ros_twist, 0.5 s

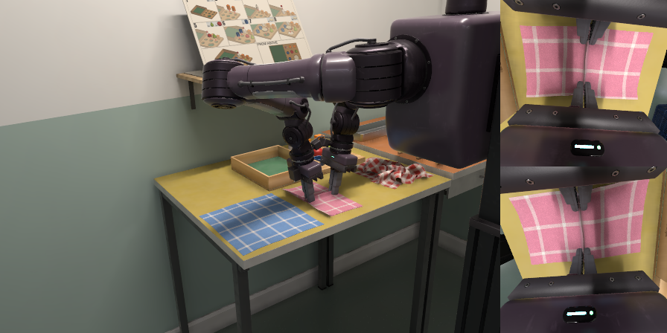R 409 7 15, 2 17 -98, 100 -6 1, 3. L 414 96 15, -2 -18 -98, -100 6 0, 2. Base. Camera -454 793 539, 81 -47 -35, -52 -85 -6

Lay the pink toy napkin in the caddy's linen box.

right_twist: {linear: {x: 0.000, y: 0.002, z: 0.033}, angular: {x: 0.00, y: 0.01, z: 0.00}}
right_gripper: {position: 0.002}
left_twist: {linear: {x: 0.001, y: 0.001, z: 0.033}, angular: {x: 0.00, y: 0.00, z: 0.00}}
left_gripper: {position: 0.002}
cmd_vel: {linear: {x: 0.000, y: 0.000}, angular: {z: 0.000}}
